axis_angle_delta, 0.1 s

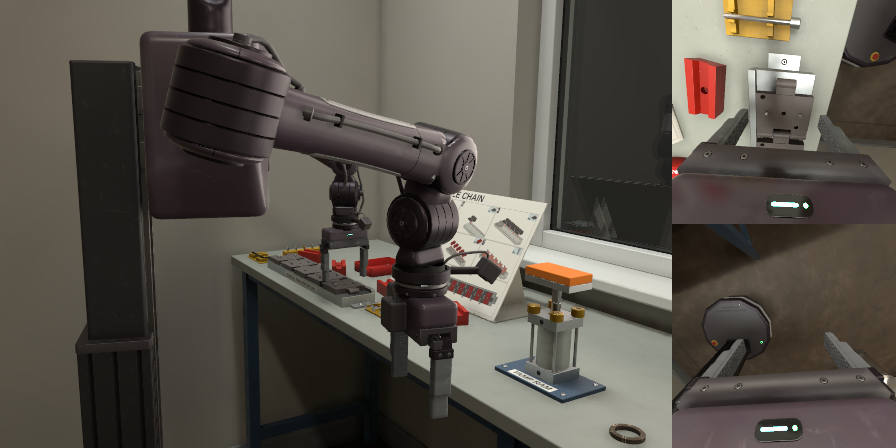R 283 -369 138, -1 0 -100, 7 -100 0, 110. L 377 453 68, 0 0 -100, -96 -29 0, 98. Base. Camera 32 -1068 471, 20 96 -17, 98 -21 0

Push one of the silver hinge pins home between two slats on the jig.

right position: 0.0 0.0 0.0
left position: 0.0 0.0 0.0; rotation: -0.56 0.69 -0.46 0.1; gripper: 5.8
